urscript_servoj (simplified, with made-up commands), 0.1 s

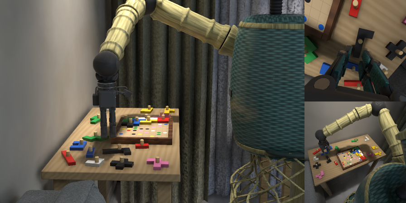R joints 117 5 62 100 -65 -63 -108, 635 190 77, 0 0 -100, -17 99 0, 28. Torso joints 497. Camera 406 1597 502, 5 -97 -22, -100 -5 0
servoj([2.0355, 0.0879, 1.0849, 1.7427, -1.1330, -1.1044, -1.8804])
rq_move(191)
set_torso([0.497])

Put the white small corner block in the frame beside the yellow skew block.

servoj([1.9718, 0.0003, 1.1476, 1.6198, -1.1560, -1.1571, -2.1734])
